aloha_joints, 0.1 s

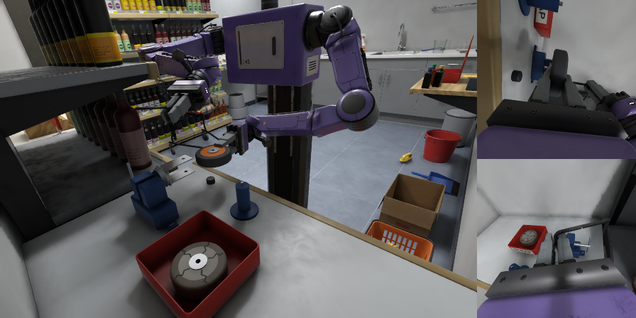R joints 82 26 84 111 -15 85 66, 581 31 1104, 91 23 -34, 24 -97 0, 12. L joints 42 32 83 113 -91 119 150, 469 76 973, 99 13 0, 0 0 100, 27. Torso joints 841. Base. Camera 912 505 1252, -69 -57 -45, -60 79 -8
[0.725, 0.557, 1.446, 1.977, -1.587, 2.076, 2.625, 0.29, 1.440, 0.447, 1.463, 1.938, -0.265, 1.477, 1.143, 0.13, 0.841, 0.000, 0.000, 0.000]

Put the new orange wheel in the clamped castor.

[0.758, 0.485, 1.449, 1.899, -1.527, 2.033, 2.652, 0.00, 1.440, 0.446, 1.462, 1.939, -0.266, 1.478, 1.143, 0.00, 0.841, 0.000, 0.000, 0.000]
